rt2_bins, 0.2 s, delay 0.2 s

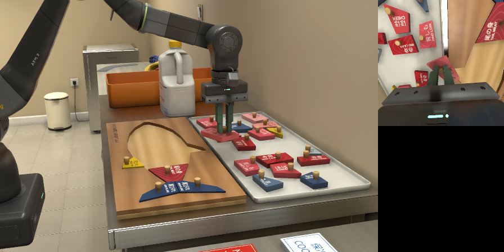R 663 -55 95, 1 0 -100, -100 -4 -1, 13. Base. Camera 372 -1033 417, 19 94 -30, 98 -20 -2

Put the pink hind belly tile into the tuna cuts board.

0 113 128 128 127 129 186 254 128 128 128
